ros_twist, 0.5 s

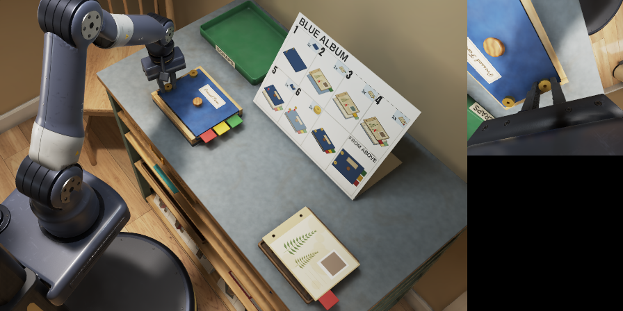R 512 26 65, 1 0 -100, -84 54 0, 24. Base. Camera -197 -645 1196, 45 29 -84, 52 -85 -1

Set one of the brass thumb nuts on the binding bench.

twist: {linear: {x: -0.001, y: 0.000, z: 0.000}, angular: {x: -0.03, y: 0.00, z: 2.23}}
gripper: {position: 0.013}
cmd_vel: {linear: {x: 0.000, y: 0.000}, angular: {z: 0.000}}
